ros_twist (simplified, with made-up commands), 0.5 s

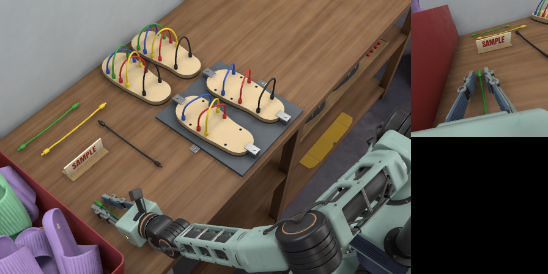R 564 419 21, 89 2 -46, 3 -100 1, 25. Base. Camera -46 761 1191, 38 -46 -80, -77 -63 0

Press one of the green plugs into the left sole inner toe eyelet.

twist: {linear: {x: 0.002, y: -0.001, z: -0.001}, angular: {x: 0.00, y: 0.00, z: 0.00}}
gripper: {position: 0.000}
cmd_vel: {linear: {x: 0.000, y: 0.000}, angular: {z: 0.000}}
